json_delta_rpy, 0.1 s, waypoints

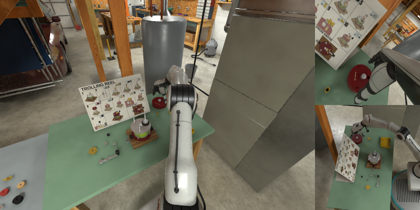R 737 -401 73, 0 0 -100, 100 9 0, 94, tips 22 -13 176, 23 143 178, 9 61 108, -14 57 94, -31 55 85. Base. Camera 13 107 722, 64 -43 -64, -56 -83 0

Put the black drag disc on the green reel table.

{"arm": {"position": {"x": -1.3, "y": 1.4, "z": 1.2}, "rotation": {"roll": 0.0, "pitch": 0.0, "yaw": -0.2}, "grip": 0.71, "thumb": {"thumb_x": -0.4, "thumb_y": 0.9, "thumb_z": 0.0}, "index": {"index_x": -2.1, "index_y": 1.5, "index_z": -0.8}, "middle": {"middle_x": -0.1, "middle_y": 0.2, "middle_z": -1.7}, "little": {"little_x": 0.2, "little_y": 0.4, "little_z": -0.2}}, "base": {"forward": -0.2, "left": 0.3, "turn_left": 0.0}}
